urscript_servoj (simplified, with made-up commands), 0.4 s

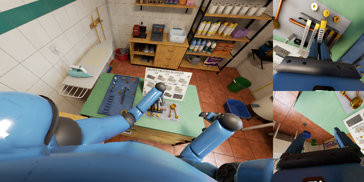R joints 32 -2 139 0 -111 0, 389 -410 1107, 37 -23 -90, 53 85 0, 94. L joints -33 26 79 0 -106 49, 510 -58 984, 0 1 -100, -28 96 1, 11. Torso joints 803. Base. Camera 100 16 1718, 55 13 -82, 23 -97 0
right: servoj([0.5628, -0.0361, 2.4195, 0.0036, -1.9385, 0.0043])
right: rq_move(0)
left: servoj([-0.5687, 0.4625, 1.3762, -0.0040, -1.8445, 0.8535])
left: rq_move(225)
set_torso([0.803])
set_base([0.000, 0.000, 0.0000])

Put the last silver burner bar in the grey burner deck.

right: servoj([0.5615, -0.0374, 2.4225, 0.0036, -1.9398, 0.0053])
left: servoj([-0.6515, 0.6539, 1.0541, -0.0019, -1.7084, 0.7089])
left: rq_move(255)
set_base([0.000, 0.000, 0.0002])
